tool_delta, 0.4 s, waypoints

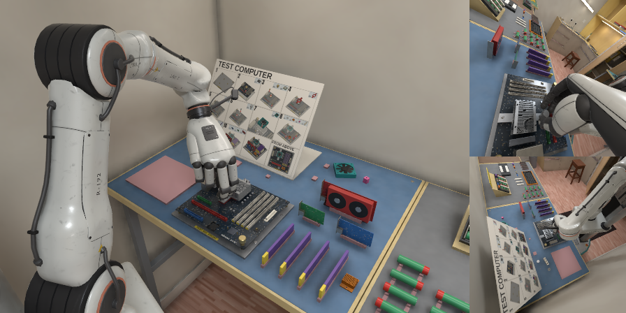R -56 590 734, -1 100 1, 37 1 -93, 19, tips 22 46 177, 34 86 178, 8 87 178, -14 59 86, -31 57 78. Base. Camera 667, -2 56 83, 100 4 0

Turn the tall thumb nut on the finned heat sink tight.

R498500499499500400499t499500500i500501500m500500501r500498506l501499506 B500500500
